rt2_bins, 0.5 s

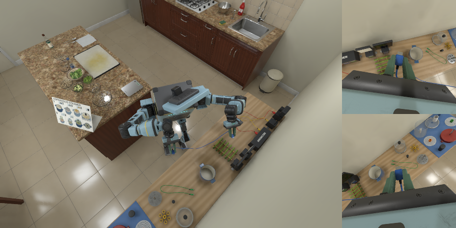R 485 -140 473, 66 0 -75, 0 -100 0, 20. L 480 326 470, 61 0 -79, 0 -100 0, 20. Base. Camera 872 -238 1643, -51 12 -85, 26 97 -2

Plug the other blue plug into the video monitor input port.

0 128 128 128 128 128 128 255 128 128 128 128 128 128 255 127 144 143
